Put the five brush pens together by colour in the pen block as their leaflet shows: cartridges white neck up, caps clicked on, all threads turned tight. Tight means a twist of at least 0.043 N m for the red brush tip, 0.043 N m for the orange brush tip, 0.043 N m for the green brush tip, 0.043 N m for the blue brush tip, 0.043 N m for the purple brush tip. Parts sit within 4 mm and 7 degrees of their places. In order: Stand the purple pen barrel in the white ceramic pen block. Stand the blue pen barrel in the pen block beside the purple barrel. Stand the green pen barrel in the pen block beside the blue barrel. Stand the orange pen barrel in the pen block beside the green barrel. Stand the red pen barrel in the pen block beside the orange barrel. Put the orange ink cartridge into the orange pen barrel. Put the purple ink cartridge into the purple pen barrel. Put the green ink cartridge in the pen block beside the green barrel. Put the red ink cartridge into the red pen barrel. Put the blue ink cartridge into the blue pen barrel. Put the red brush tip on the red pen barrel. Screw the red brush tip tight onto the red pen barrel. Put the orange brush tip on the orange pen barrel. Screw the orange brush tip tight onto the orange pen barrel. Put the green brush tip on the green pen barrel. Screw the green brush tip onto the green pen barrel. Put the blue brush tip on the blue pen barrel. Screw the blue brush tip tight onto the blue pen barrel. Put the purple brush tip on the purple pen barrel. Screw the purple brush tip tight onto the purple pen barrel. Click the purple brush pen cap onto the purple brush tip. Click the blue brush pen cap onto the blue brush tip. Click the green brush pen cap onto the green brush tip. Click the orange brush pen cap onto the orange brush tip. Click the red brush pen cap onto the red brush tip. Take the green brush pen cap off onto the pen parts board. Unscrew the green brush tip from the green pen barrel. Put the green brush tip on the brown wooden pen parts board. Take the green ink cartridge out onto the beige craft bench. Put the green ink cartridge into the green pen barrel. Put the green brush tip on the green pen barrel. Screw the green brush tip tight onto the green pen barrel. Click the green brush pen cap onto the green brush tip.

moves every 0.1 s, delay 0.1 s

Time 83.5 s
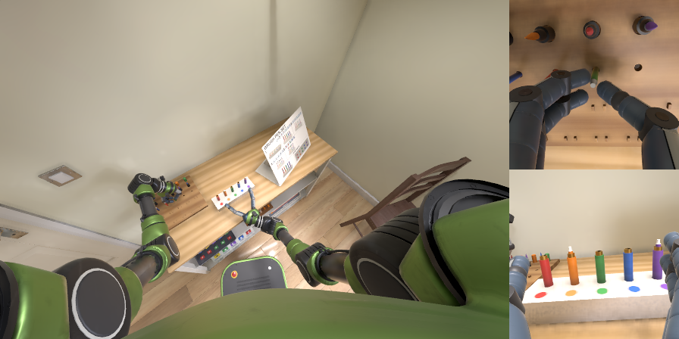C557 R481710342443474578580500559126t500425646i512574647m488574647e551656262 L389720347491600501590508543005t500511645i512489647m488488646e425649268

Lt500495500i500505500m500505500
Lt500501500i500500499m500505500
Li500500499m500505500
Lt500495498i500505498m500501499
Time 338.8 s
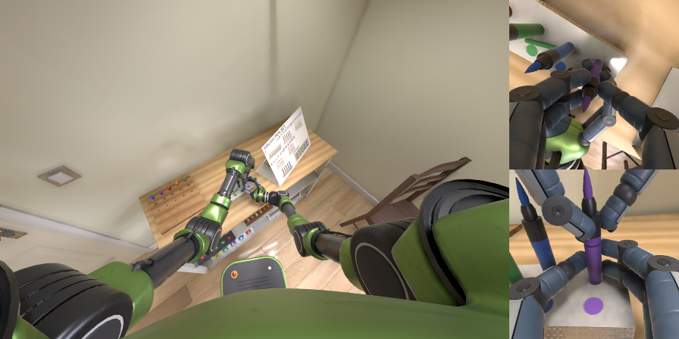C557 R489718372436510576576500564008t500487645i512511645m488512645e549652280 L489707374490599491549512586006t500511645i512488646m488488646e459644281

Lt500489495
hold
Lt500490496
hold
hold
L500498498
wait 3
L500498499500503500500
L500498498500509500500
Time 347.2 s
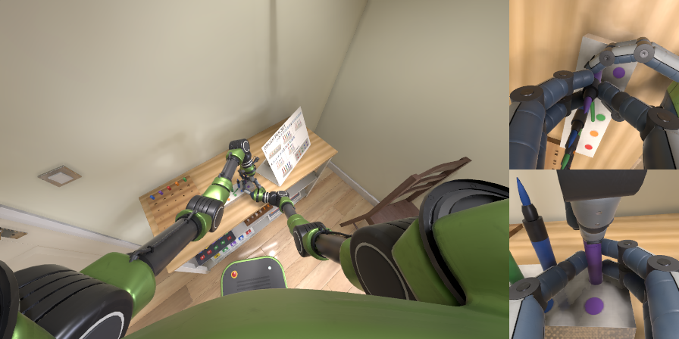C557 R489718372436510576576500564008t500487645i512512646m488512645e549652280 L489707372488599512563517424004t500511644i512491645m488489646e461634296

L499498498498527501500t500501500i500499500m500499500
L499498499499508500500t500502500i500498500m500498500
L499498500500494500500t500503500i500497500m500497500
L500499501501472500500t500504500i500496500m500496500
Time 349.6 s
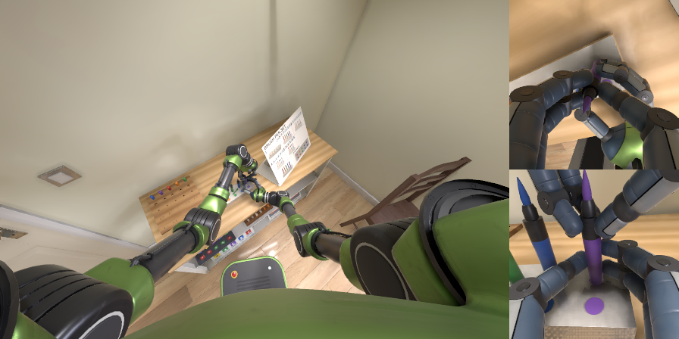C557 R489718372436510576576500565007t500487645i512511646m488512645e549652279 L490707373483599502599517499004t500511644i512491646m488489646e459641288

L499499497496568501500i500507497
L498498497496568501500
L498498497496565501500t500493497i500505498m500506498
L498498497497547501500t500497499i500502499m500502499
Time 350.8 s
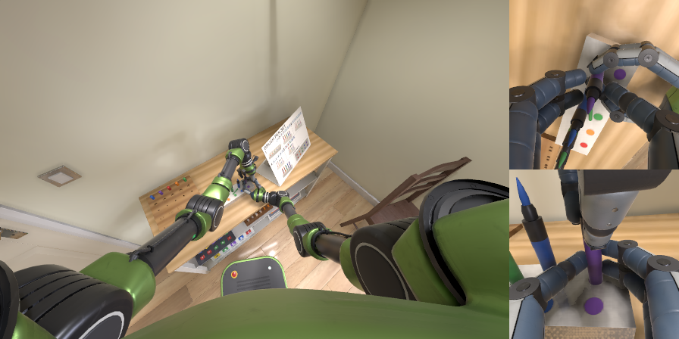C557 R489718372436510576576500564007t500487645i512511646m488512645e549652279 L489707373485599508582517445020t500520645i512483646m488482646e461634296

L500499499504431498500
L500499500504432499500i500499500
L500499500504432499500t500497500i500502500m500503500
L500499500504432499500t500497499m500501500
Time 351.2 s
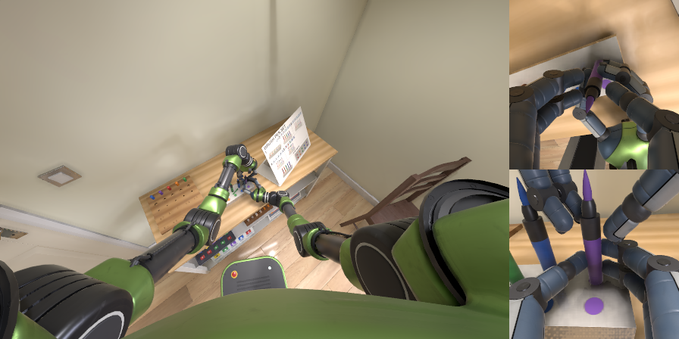C557 R489718372436510576576500564008t500487645i512511646m488512646e549652280 L489707373484599497595517527021t500520645i512482646m488482646e459641287

L500499500504435499500t500497500m500502500
L501499501504453499500t500496500i500504500m500504500
L501499502503473499500i500504500
Lt500496500i500504500m500504500
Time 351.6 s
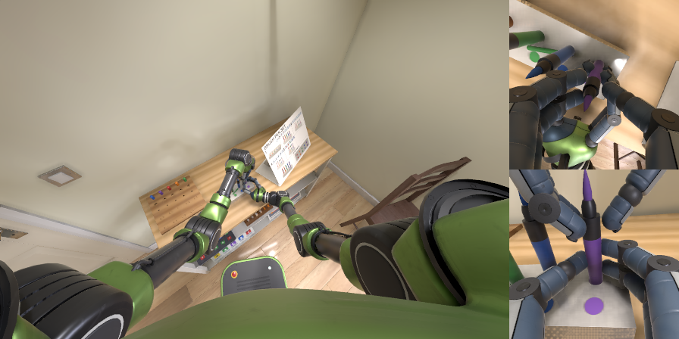C557 R489718372436510576576500564008t500487645i512511646m488512645e549652280 L489707374490599491554513583013t500516645i512485646m488485646e459644282

Lt500495500i500504500m500504500
Li500499500m500499500
Lt500495500i500499500
Lt500497499i500504499m500503499
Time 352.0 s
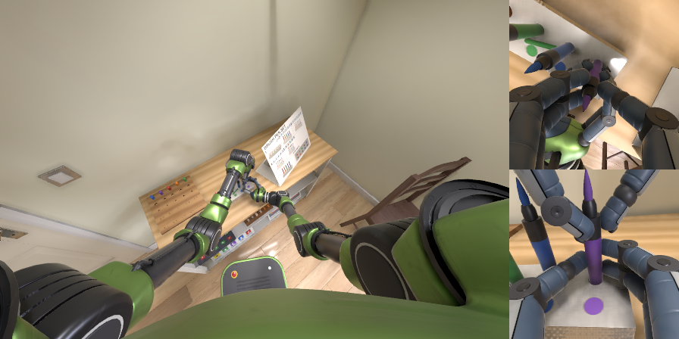C557 R489718372436510576576500564007t500487645i512512646m488512645e549652280 L489707374490599491549512586008t500512646i512487647m488487647e459644281

Lt500493496i500509497m500509497
L500499498500499500500t500490494i500512495m500512496
L500499498500506500500i500510496
L500499498499519501500t500489495
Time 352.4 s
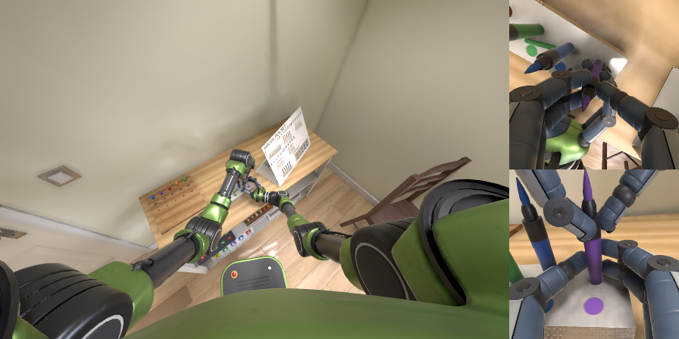C557 R489718372436510576576500564007t500487645i512511646m488512645e549652280 L489707374490599491549512586004t500510644i512489646m488489646e459644281

L501499498498534501500m500508497
L501499497498547501500
L501499497498556500500
L501499497497560500500
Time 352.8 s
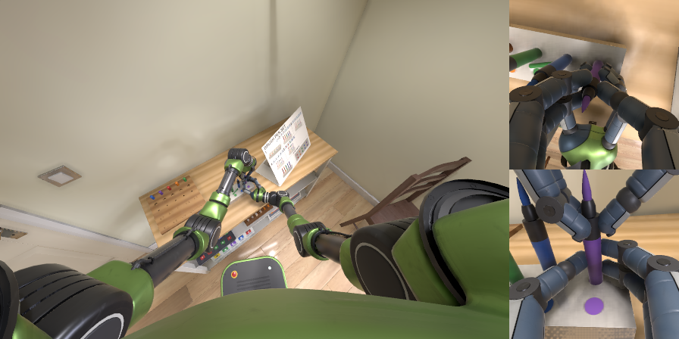C557 R489718372436510576576500564007t500487645i512511646m488512645e549652279 L490707373485599495581515556003t500510644i512489646m488490645e459643283

L501498497497561500500
L500498497497561501500
Ri500482492m500483493 L499498497497556500500
L499498498498548500500
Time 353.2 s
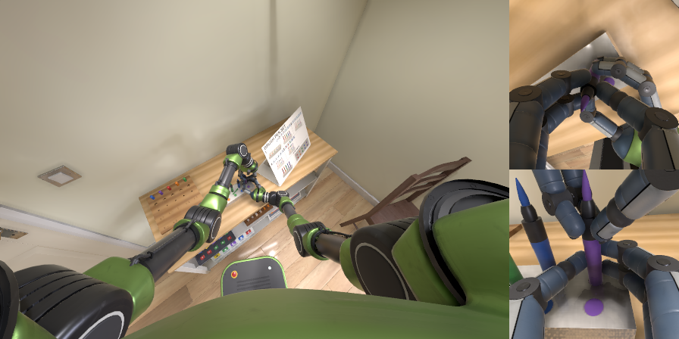C557 R489718373436510576577500564007t500487645i512511645m488512645e549652280 L490707372483599504597517484002t500509644i512488646m488493645e459639289

L499498498498534500500i500511496m500502499
L499498499499518501500
L499498499499507501500i500513495m500500501
hold
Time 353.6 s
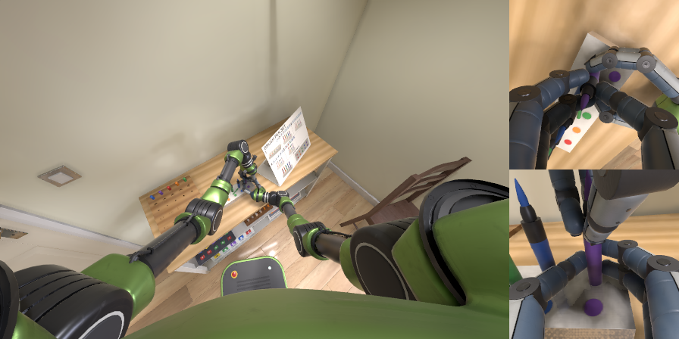C557 R489718373436510576577500564007t500487645i512511646m488512645e549652279 L490707372486599508584516448001t500509644i512487647m488495644e460636294

hold
R501500496500500500500 L498498499500516501500
L498498499499533501500
L498498499498545501500
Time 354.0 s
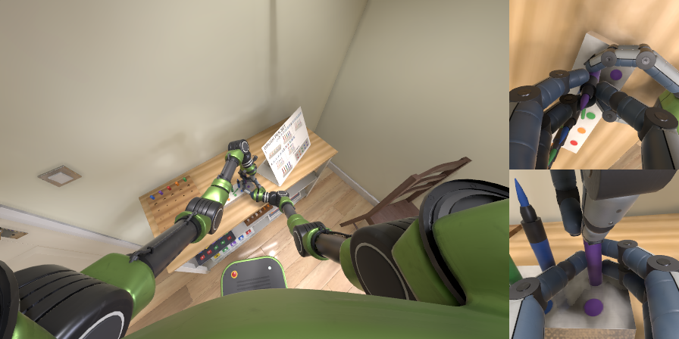C557 R489718373436510577577500564007t500487645i512511646m488512645e549652280 L490707372486599509578516439001t500509644i512486647m488496644e461635295

L498498499498545501500i500515494m500497501
L499498498498535501500
Rt500518491i500486494m500487495 L499498498499522501500t500492497i500511496m500498501
Rt500506497i500495498m500496498 L499498499499511500500t500497499i500504499m500499501
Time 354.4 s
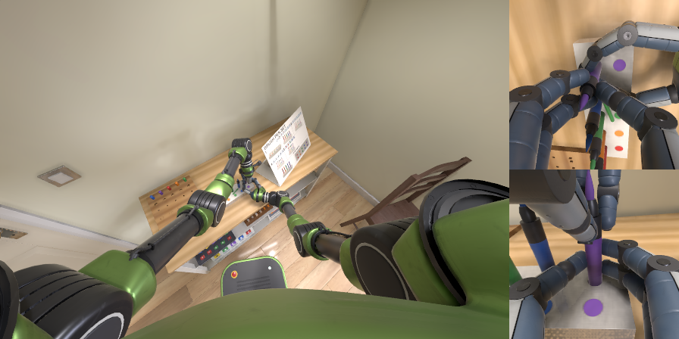C557 R489718372436510577577500564007t500487645i512512646m488512645e549652279 L489707372490599512542515411000t500508644i512487647m488497643e463631299

Rt500499500i500501500m500501500 Lt500501500i500499500m500499500
Rt500498500i500502500m500502500 L499498499500501500500t500502499i500498499m500497500
Rt500497500i500502500m500503500 Lt500503499i500497499m500495500
R500499498t500496500i500503500m500503500 L500499499t500504500i500497500m500494501
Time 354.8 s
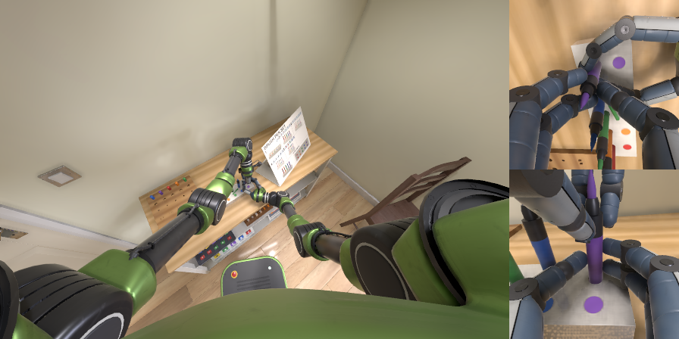C557 R489718372436510576577500564013t500485645i512515646m488515646e549653279 L489707372492599512534514407003t500511644i512484647m488497643e464630300

Rt500497500 Lt500506501i500496499m500487502
Ri500501499 Lm500485503
Lt500504501m500484504
Li500501499m500486504
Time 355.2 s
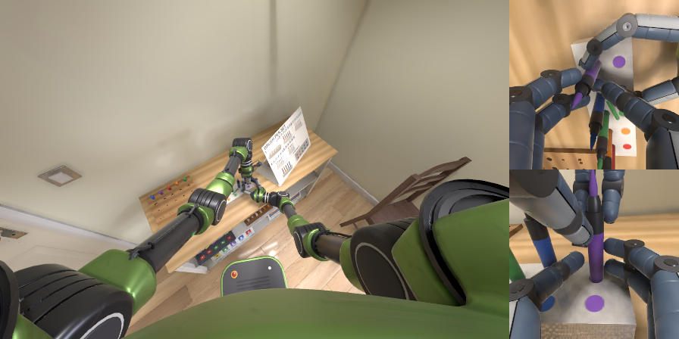C557 R489718372436510576577500564019t500482645i512517646m488517646e549653279 L489707372491599512534515407016t500516644i512479647m488487644e464630300

L500499499500498500500t500502501i500502500m500494502
Rt500499500i500501501m500501500 L500496499500489500500i500502500m500502500
R500498498t500495500i500505501m500505500 L499492499500479500500m500505499
R505497491t500486501i500514501m500514501 L499490498500471500500
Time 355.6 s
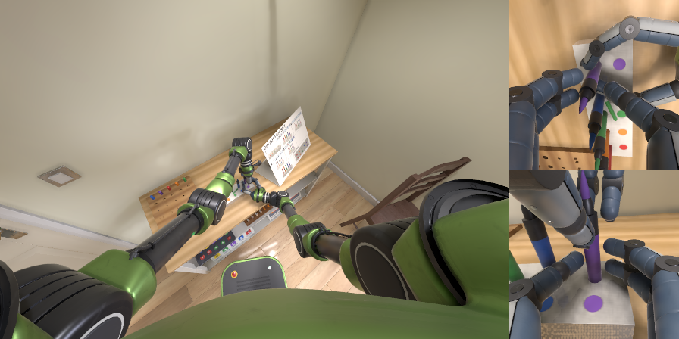C557 R489718372436510576577500564020t500481645i512518646m488518646e549653279 L489706372490599512541515410021t500518645i512481646m488479647e463630300

R510496482t500479500i500521500m500521500 L499490498500469500500
R510491470501501501500t500475500i500526500m500526500 L500490499500468500500m500501500
R504485461503502502500t500473500i500527500m500527500 L500489499500470500500t500504500i500497500m500497500
R494477452505504504500t500473500i500528500m500528500 L500483498500480500500
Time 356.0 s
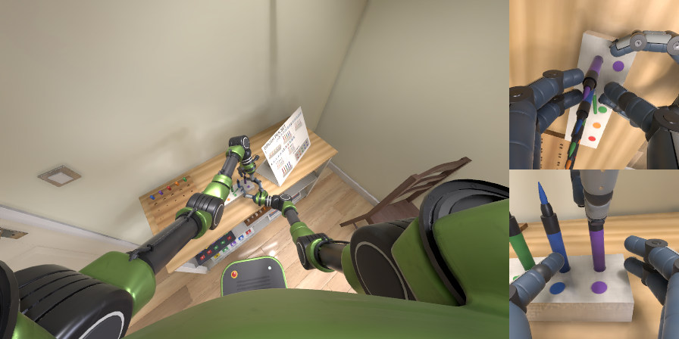C557 R492716365437509577577500564068t500457646i512542647m488542647e551655270 L489703372486599507572515432020t500519645i512482646m488482646e461633297

R485473448506505505500t500473500i500527500m500527500 L497478498501490500500t500503500
R481472450506505505500t500483500i500516500 L488474498501496500500
R481474456t500490499i500510499m500510499 L477474497500496500500
R484478464 L461481496500491500500
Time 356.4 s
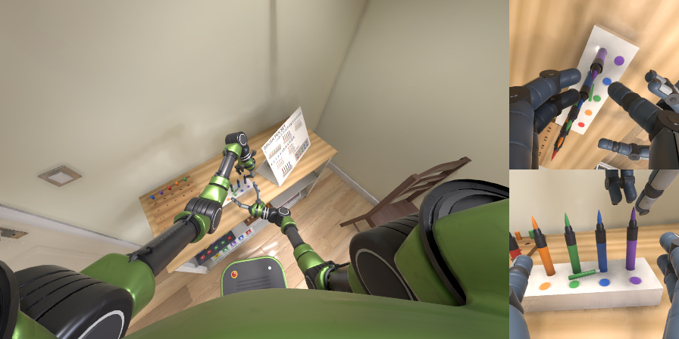C557 R487707348441501581581500559126t500427646i512571647m488572647e555656249 L487695372485599506581515443026t500522646i512479646m488479646e460635295

R487483473 L447491494500484500500
R492490483 L437500493501477499500
L434504492501472499500
L434507492501469499500
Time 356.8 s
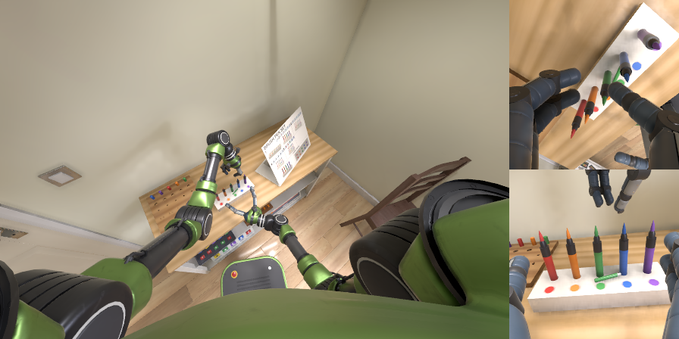C557 R483701339441500581581500559126t500425645i512574647m488574647e561655239 L468692370486599503591515462026t500522646i512479646m488479646e452640291

L436508492501466500500
L439508492501465500500
L442508493502464500500
L444509493502464500500
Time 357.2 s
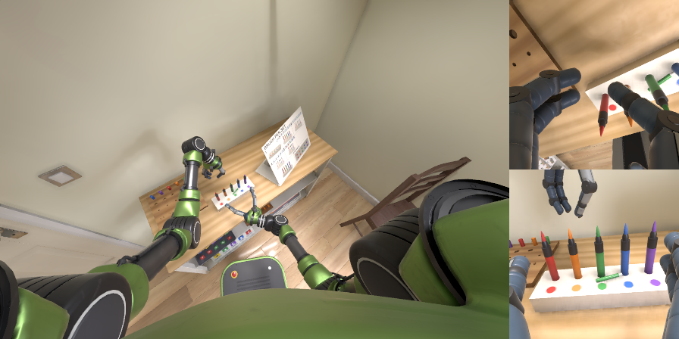C557 R483701339441500581581500559126t500425645i512574647m488574647e562654239 L445695368486599498599514504026t500522646i512479646m488479646e442645283

L445509493502464500500
L446509493502464500500
L447509494502464500500
L447509494502464500500
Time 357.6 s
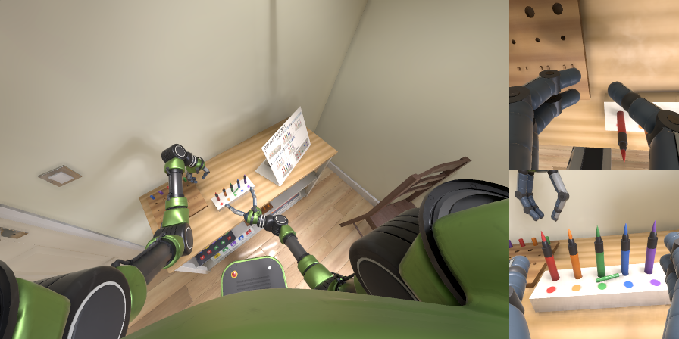C557 R483701339441500581581500559126t500425645i512574647m488574647e562654239 L425699366489599494587512548026t500522646i512479646m488479646e436647277

L447509494502464500500
L446510493501464499500
L444510493501465500500
L441511493502465500500
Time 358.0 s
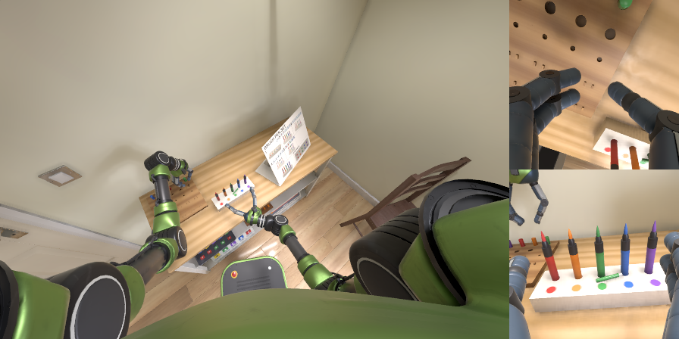C557 R483701339441500581581500559126t500425645i512574647m488574647e562654239 L408702364493599491561511578026t500522646i512479646m488479646e431648274

L439511493502465500500
L437513492502466500500
L438513492501469500500
L443514492501475501500
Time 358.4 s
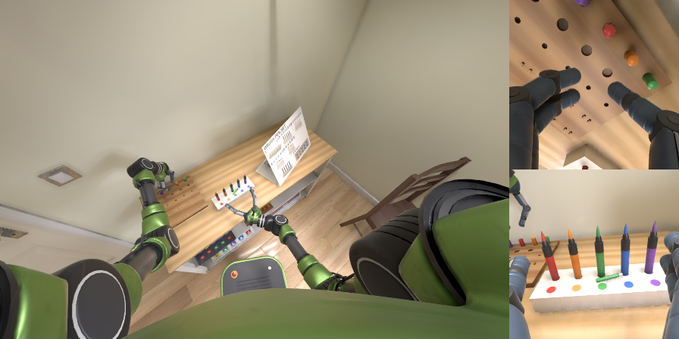C557 R483701339441500581581500559126t500425645i512574647m488574647e562655239 L383707362499600491517509598026t500522646i512479646m488479646e425647274

L451514494501480501500
L465517495501486501500
L478518497501491501500
L490513498500495501500
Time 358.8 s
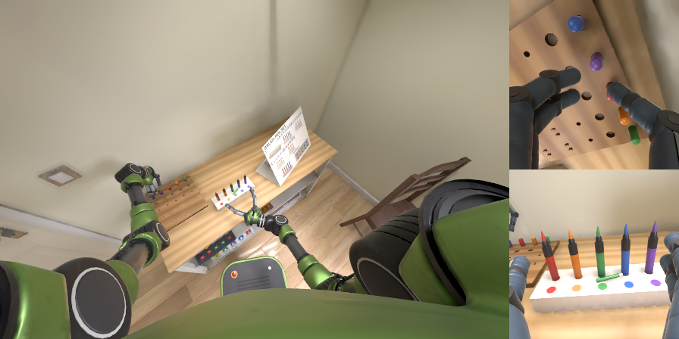C557 R483701339441500581581500559126t500425645i512574647m488574647e562654239 L367712360501600492494508599026t500522646i512479646m488479646e417643277

L497506499
hold
hold
hold
hold
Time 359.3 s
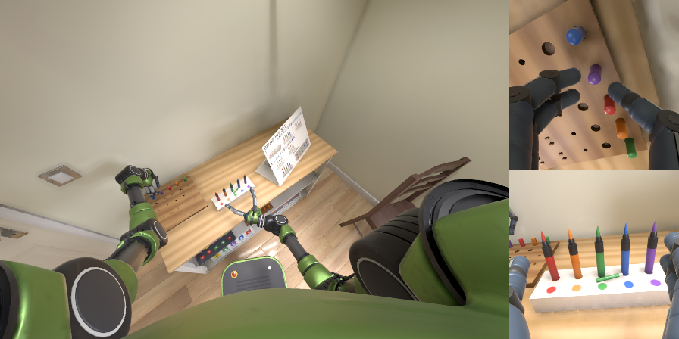C557 R483701339441500581581500559126t500425645i512574647m488574647e562654239 L364716360501600492489508599026t500522646i512479646m488479646e416642278

hold
L502499500
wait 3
L501507500501500500500
L501515500
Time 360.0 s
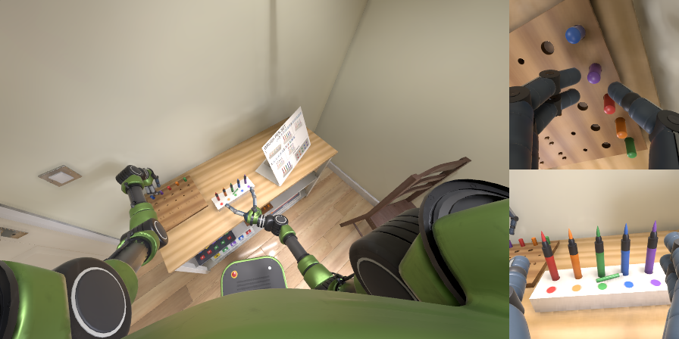C557 R483701339441500581581500559126t500425645i512574647m488574647e562654239 L364716360501600492489508599026t500522646i512479646m488479646e416642278

L502520500
L501518500
L501515500
L501511499t500496500i500503500m500504500
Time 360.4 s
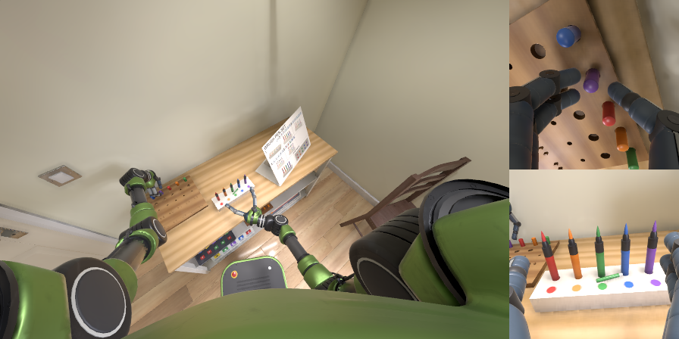C557 R483701339441500581581500559126t500425645i512574647m488574647e562654239 L365721360501600493489508599026t500522646i512479646m488479646e415641280

Lt500495500i500504500m500505500
Lt500495500i500504500
Lt500495500i500504500m500505500
Lt500495500i500504500m500505500
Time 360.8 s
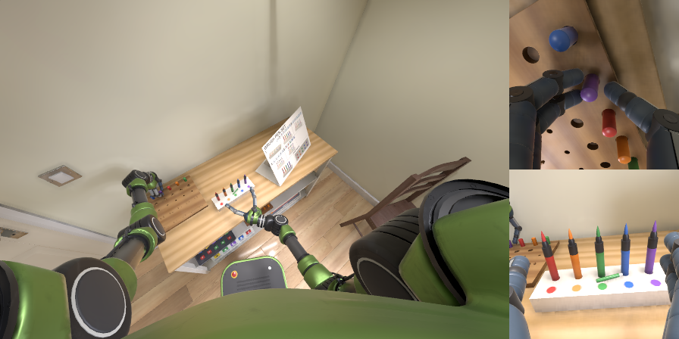C557 R483701339441500581581500559126t500425645i512574647m488574647e562654239 L365725360501600493489507599018t500518646i512482646m488483646e414640281

Lt500495500i500504500m500505500
Lt500495500i500504500m500505500
Lt500495500i500504500m500505500
Lt500500499i500502500m500501500
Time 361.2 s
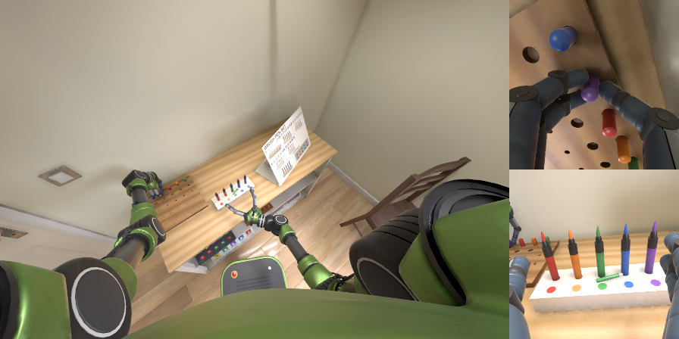C557 R483701339441500581581500559126t500425645i512574647m488574647e562654239 L365725360501600493489507599009t500513646i512486646m488488647e414640281

Lt500493497i500504498m500505498
Lt500487493i500509496m500510495
Lt500482491i500513494m500513494
L501498499i500514494
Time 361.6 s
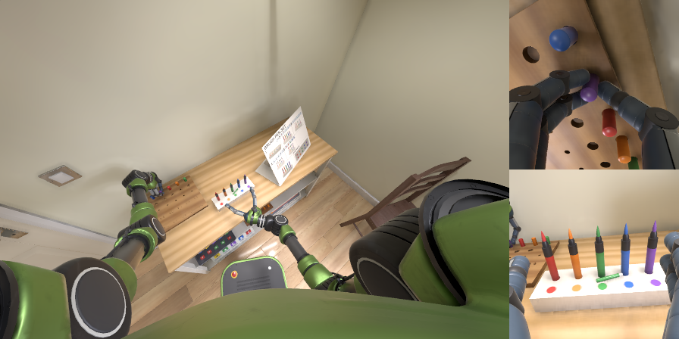C557 R483701339441500581581500559126t500425645i512574647m488574647e562654239 L365725360501600493489507599004t500510645i512487646m488490646e414640281

L501491499t500486493i500515494m500509496
L502482499
L507473500
L516467501500501500500
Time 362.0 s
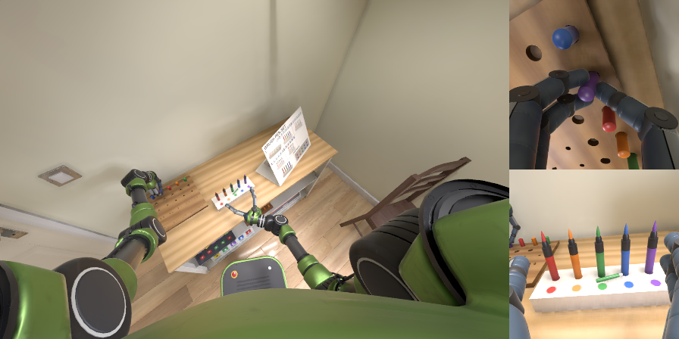C557 R483701339441500581581500559126t500425645i512574647m488574647e562654239 L365723360501600493489507599001t500508644i512487646m488493645e415641279

L532466503500504501500
L547469504499507501500
L560473506499511501500i500516493
L566476507499513501500
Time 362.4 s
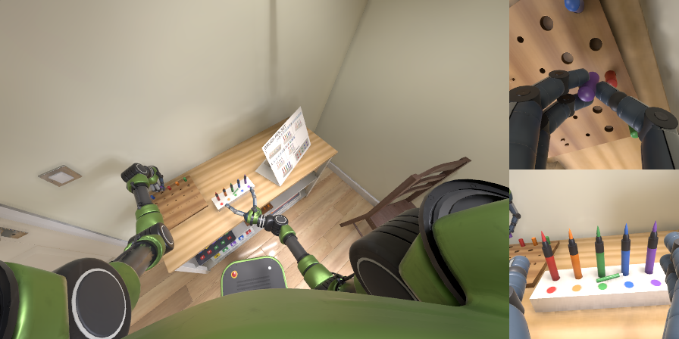C557 R483701339441500581581500559126t500425645i512574647m488574647e562654239 L372713361500600493492507599001t500508644i512487646m488493645e422645275

L569479507499516501500
L569480507498517501500
L569482507498519501500
L569483507499519501500
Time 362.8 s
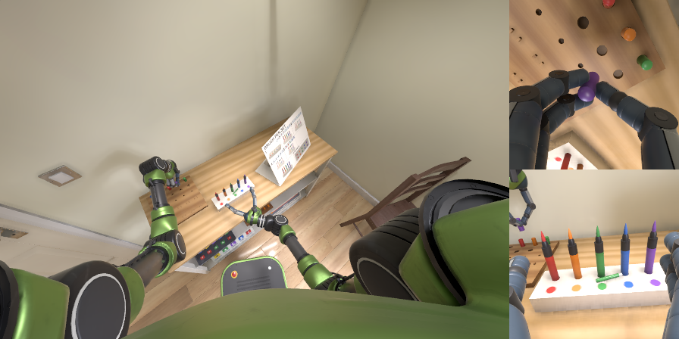C557 R483701339441500581581500559126t500425645i512574647m488574647e562654239 L398703364496600492512509599001t500508644i512487646m488493645e431649271

L570484507499519501500
L570483507499519501500
L570484507499518501500
L570485507499516501500
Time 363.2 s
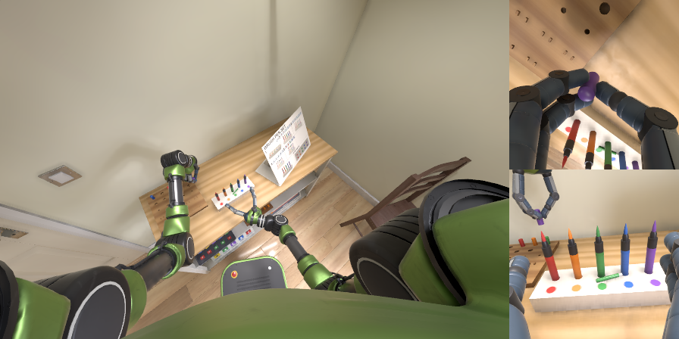C557 R483701339441500581581500559126t500425645i512574647m488574647e562655239 L424697367492599492535511593001t500508644i512487646m488493645e439650271

L570485507499514500500
L570485507499512500500
L570485507499508500500t500487494i500517492m500507497
L569487506
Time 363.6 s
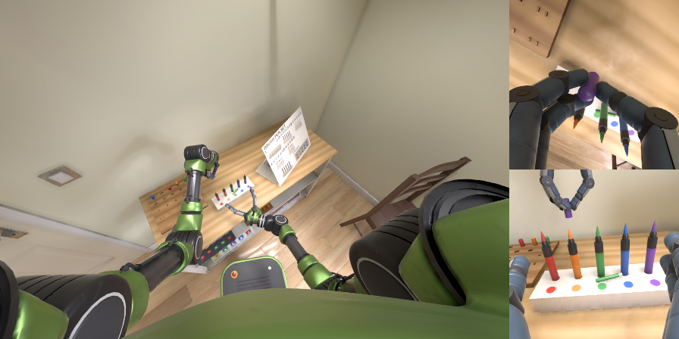C557 R483701339441500581581500559126t500425645i512574647m488574647e561654239 L449692370489599492552512585001t500508644i512487646m488493645e445649274

L567488506
L565491506
L558495506
L549500504
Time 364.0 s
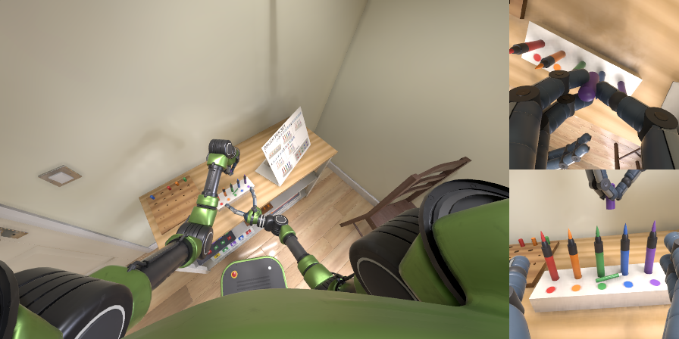C557 R483701339441500581581500559126t500425645i512574647m488574647e561654239 L474688372488599492555513583001t500509644i512487646m488493645e453646279

L536504503
L526507502
L514506501
hold
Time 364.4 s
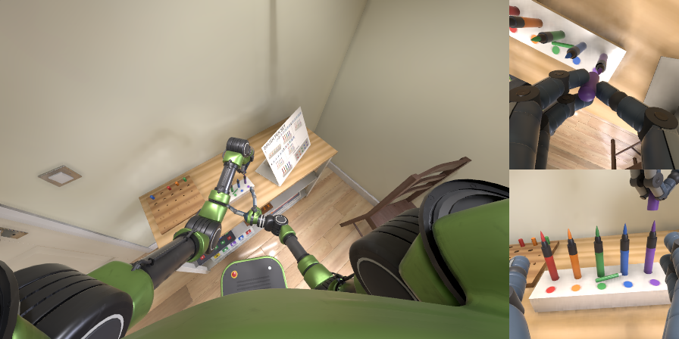C557 R483701339441500581581500559126t500425645i512574647m488574647e561654239 L488689374488599492555514583001t500509644i512487646m488493645e459644282

hold
hold
hold
hold
L499500499
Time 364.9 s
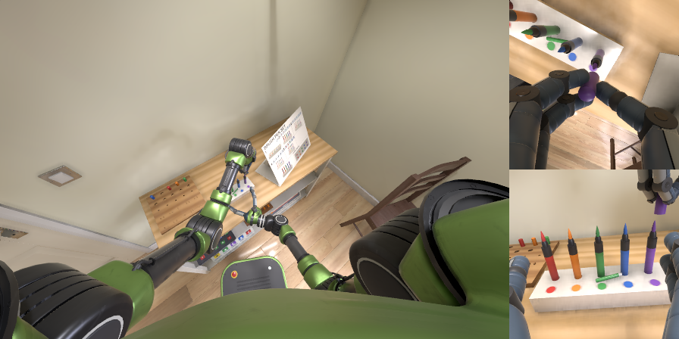C557 R483701339441500581581500559126t500425645i512574647m488574647e561654239 L490690374489599492555513583001t500509644i512487646m488493645e460644283

hold
hold
L499499499t500488495i500518492
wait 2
L497503499
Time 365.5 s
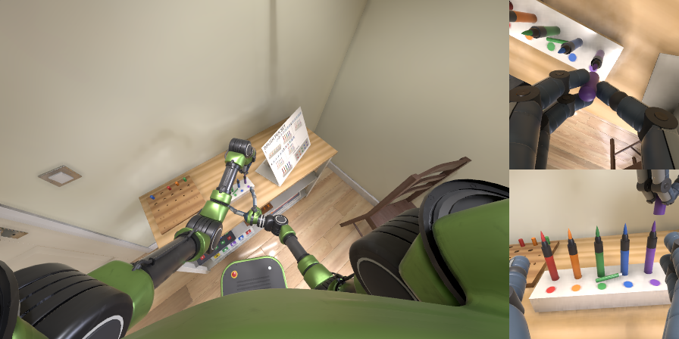C557 R483701339441500581581500559126t500425645i512574647m488574647e561654239 L490690374489599492555513583002t500509644i512487646m488493645e460644283

L495507500
L495509500
L497509500499500499500
L498509500
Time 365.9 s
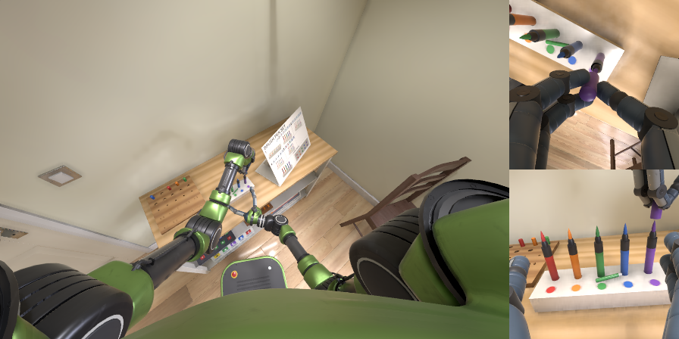C557 R483701339441500581581500559126t500425645i512574647m488574647e561654239 L489692374489599492555513583002t500509644i512488646m488493645e459644282

L499510500499500498500
L499510500499500498500
L499509499t500487494i500518491m500506498
L499508499499500499500
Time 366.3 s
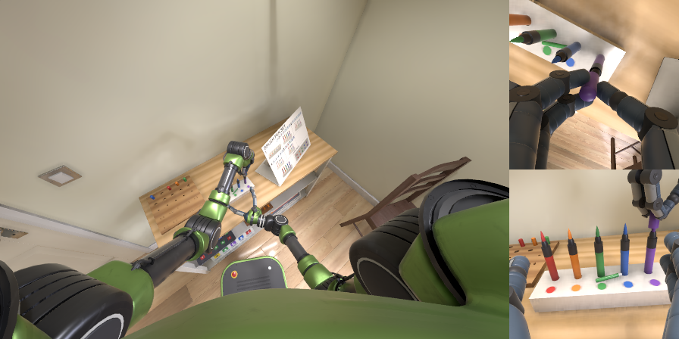C557 R483701339441500581581500559126t500425645i512574647m488574647e561654239 L489696375490599490555513583002t500509644i512488646m488493645e459644283

L500508499
L500508499
L500507499
L500506499
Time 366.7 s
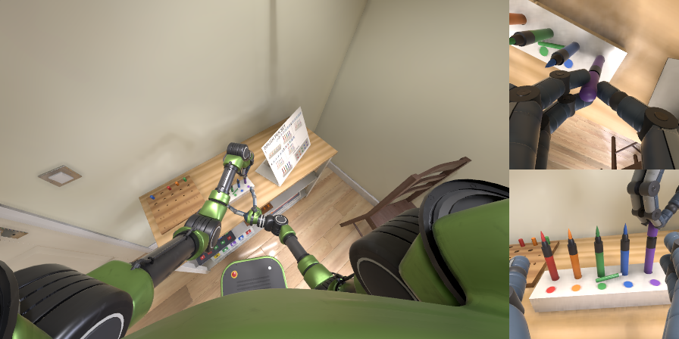C557 R483701339441500581581500559126t500425645i512574647m488574647e561654239 L489699375491599489555514582002t500509644i512488646m488493645e459643283

L500506499
L499507498
L499507498
L499507498
